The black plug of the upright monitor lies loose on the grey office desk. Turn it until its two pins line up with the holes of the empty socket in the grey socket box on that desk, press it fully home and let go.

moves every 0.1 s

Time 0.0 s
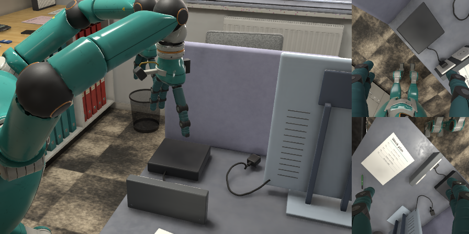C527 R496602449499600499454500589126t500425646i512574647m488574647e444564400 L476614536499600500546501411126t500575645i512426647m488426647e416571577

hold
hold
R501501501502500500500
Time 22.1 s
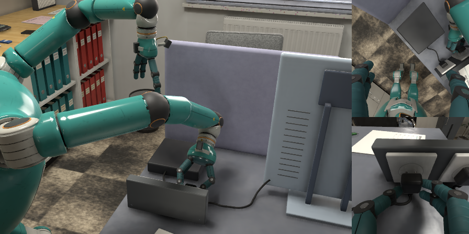C527 R511680482471558424405492530030t500478645i512526646m488524646e483611478 L476614536499600500546501411126t500575645i512426647m488426647e416571577

R499499496t500526488i500476491m500477491
Rt500529486i500474490m500474490
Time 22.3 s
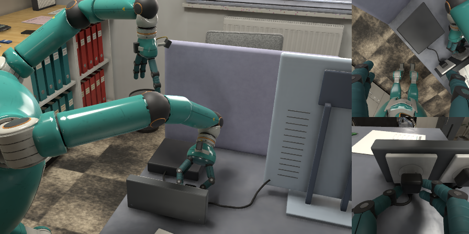C527 R511680481471558424405492530029t500478645i512525646m488523646e484610477 L476614536499600500546501411126t500575645i512426647m488426647e416571577

Rt500531485i500473489m500473489
R500500499
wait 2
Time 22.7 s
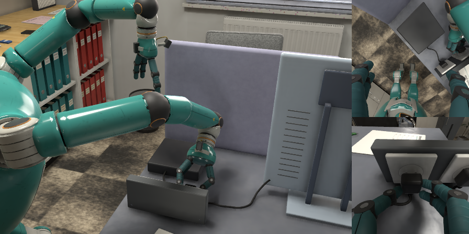C527 R511680481471558424405492530029t500478645i512525646m488523646e484610477 L476614536499600500546501411126t500575645i512426647m488426647e416571577

R499500496498500500500
R498501493496499500500
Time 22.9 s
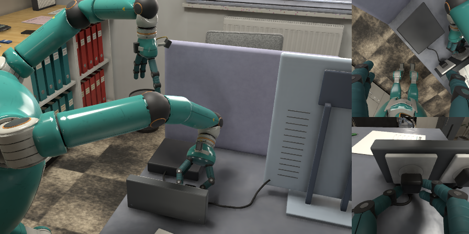C527 R511680481471557423405493530029t500478645i512525646m488523646e484610477 L476614536499600500546501411126t500575645i512426647m488426647e416571577

R497501490
R496501487
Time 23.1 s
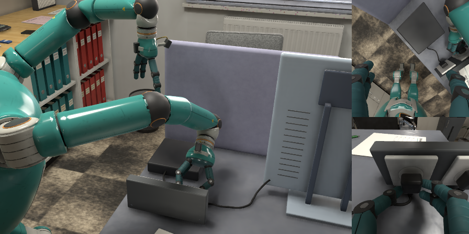C527 R510680479472556422405493529029t500478645i512525646m488523646e484610477 L476614536499600500546501411126t500575645i512426647m488426647e416571577

R496500487
R496501485
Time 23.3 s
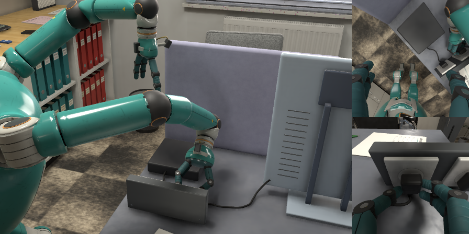C527 R510680479472556422405493529029t500478645i512525646m488523646e484609475 L476614536499600500546501411126t500575645i512426647m488426647e416571577

R495501482t500531484i500474491m500474490
R495501480
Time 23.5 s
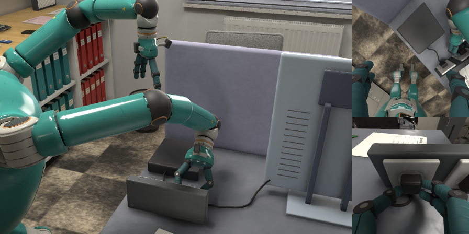C527 R510680478473557423404493529029t500478644i512525646m488523646e485607474 L476615536499600500546501411126t500575645i512426647m488426647e416571577

R495502482e502494491
Re501495495
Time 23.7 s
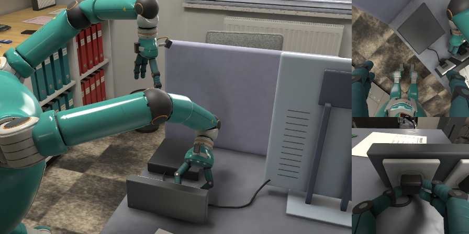C527 R510680478473557423405493529029t500478644i512525646m488523646e485607473 L476615536499600500546501411126t500575645i512426647m488426647e416571577

R497501488
R499501494
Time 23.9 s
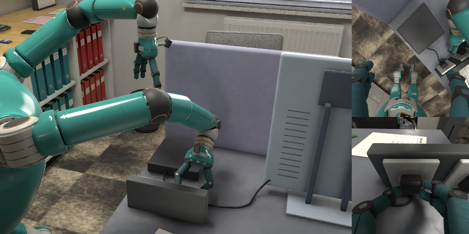C527 R510680478472557422405493529029t500478644i512525646m488523646e484607474 L476614536499600500546501411126t500575645i512426647m488426647e416571577

R501500499
R502500503
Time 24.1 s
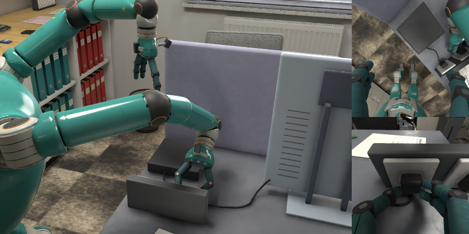C527 R510680478471556422405493530029t500478644i512525646m488523646e484608475 L476614536499600501546501411126t500575645i512426647m488426647e416571577

R502500504
hold
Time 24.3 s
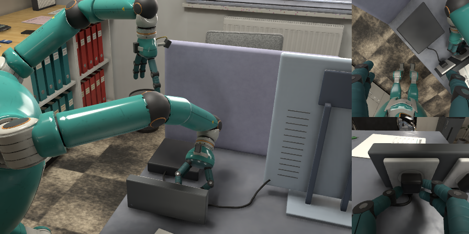C527 R510680478471555422405493530029t500478644i512525646m488523646e484610476 L476614535499600501546501411126t500575645i512426647m488426647e416571577

hold
Rt500527488i500477492m500478492
Rt500512496i500490497m500490497
Rt500499500i500501500m500501500
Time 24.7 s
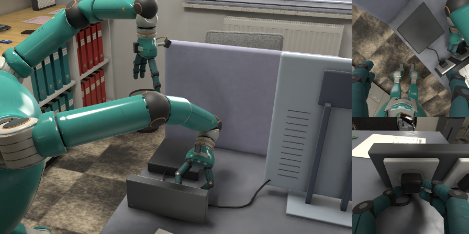C527 R510680478471555422405493530030t500477644i512526647m488524646e484610476 L476614536499600501546501411126t500575645i512426647m488426647e416571577

Rt500498500i500502500m500502500
Rt500497500i500503500m500503500
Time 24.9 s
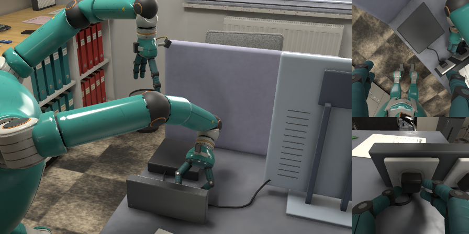C527 R510680479471555422405493530034t500476644i512528647m488525646e484610476 L476614536499600501546501411126t500575645i512426647m488426647e416571577

Rt500497500i500503500m500503500
Rt500489500i500510499m500510500
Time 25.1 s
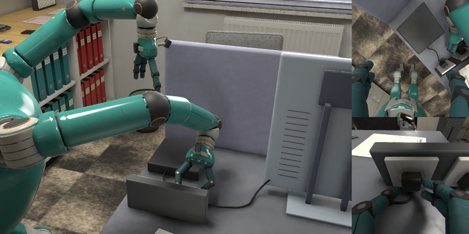C527 R510680479472555422405493530037t500474644i512530647m488527646e484610477 L476614536499600500546501411126t500575645i512426647m488426647e416571577

Rt500486501i500510500m500512501
Rm500510500
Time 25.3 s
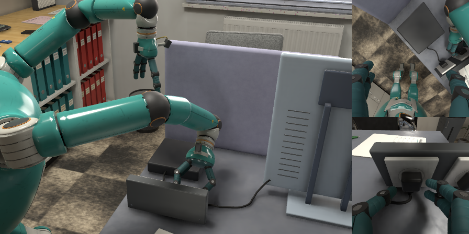C527 R510680479472555422405493529054t500465645i512537647m488535647e484610477 L476614536499600501546501411126t500575645i512426647m488426647e416571577

Rm500506500
Rt500497500
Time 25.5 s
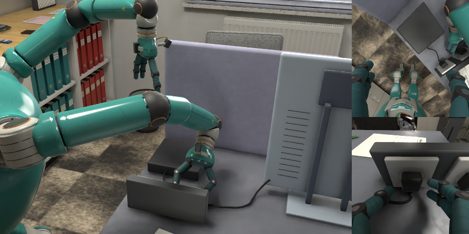C527 R510680479472555422405493529060t500461645i512539647m488538646e484610477 L476614536499600500546501411126t500575645i512426647m488426647e416571577

hold
R500499500
R502495504
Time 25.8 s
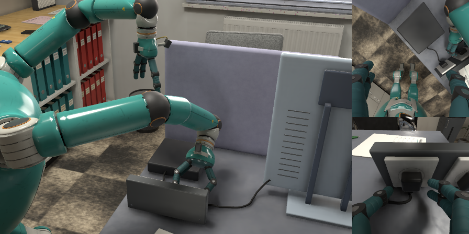C527 R510680479472555422405493529061t500460645i512539647m488539646e484610477 L476614536499600500546501411126t500575645i512426647m488426647e416571577

R504489510
R505478514505500498500
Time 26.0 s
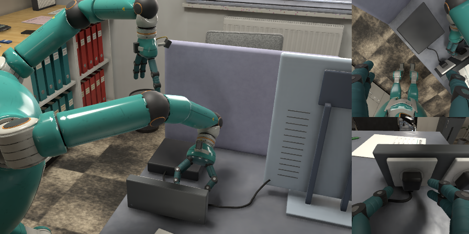C527 R511679480472555422405493530062t500460645i512539647m488539646e483610478 L476614536499600501546501411126t500575645i512426647m488426647e416571577

R505467514511500496500
R504461511514500495500e498457481
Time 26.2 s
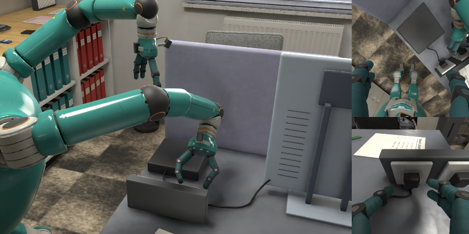C527 R512673483473560424405494529062t500460645i512539647m488539646e483604476 L476614536499600500546501411126t500575645i512426647m488426647e416571577

R502459507515500494500e496453476
R501459504514500495500
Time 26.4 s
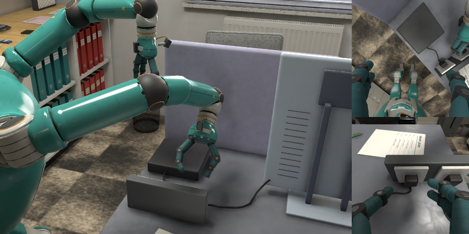C527 R513663486477571434404495528062t500460645i512539647m488539646e482593471 L476614536499600501546501411126t500575645i512426647m488426647e416570577

R500460501512500496500
R500465500508500497500
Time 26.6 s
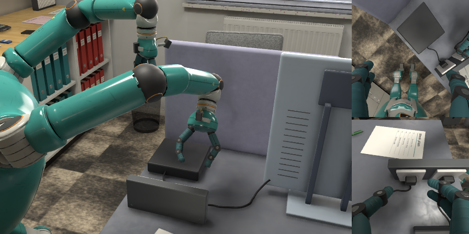C527 R513654487479578440404495528062t500460645i512539647m488539646e481586465 L476614536499600500546501411126t500575645i512426647m488426647e416571577

R500474499505500498500
R500486500
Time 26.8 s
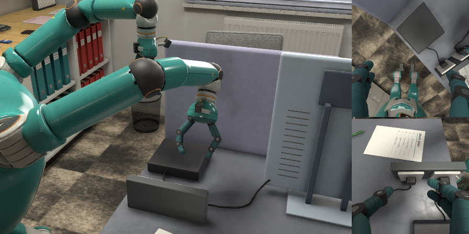C527 R513648487481580444404496527062t500460645i512539647m488539646e480582462 L476614536499600500546501411126t500575645i512426647m488426647e416571577

hold
R500500500
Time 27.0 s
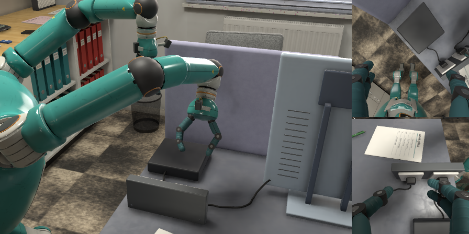C527 R513647487481581444404496527062t500460645i512539647m488539646e480582462 L476614536499600500546501411126t500575645i512426647m488426647e416571577

hold
hold
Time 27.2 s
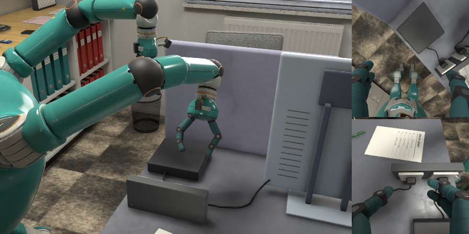C527 R513647487480580444404496527062t500460645i512539647m488539646e480582462 L476614536499600500546501411126t500575645i512426647m488426647e416571577

R500500500
hold
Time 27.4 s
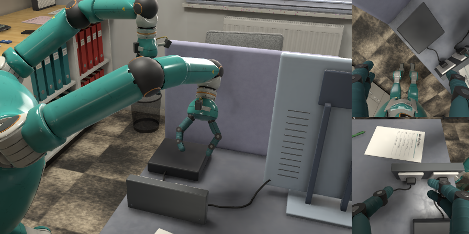C527 R513647487480580444404496527062t500460645i512539647m488539646e480582462 L476614536499600501546501411126t500575645i512426647m488426647e416571577

hold
hold
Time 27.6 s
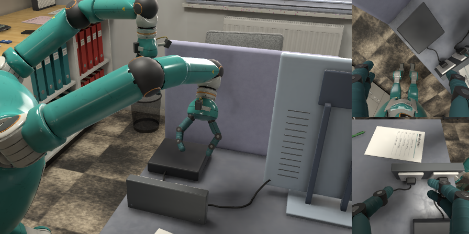C527 R513647487480580444404496527062t500460645i512539647m488539646e480582462 L476614536499600501546501411126t500575645i512426647m488426647e416571577

done
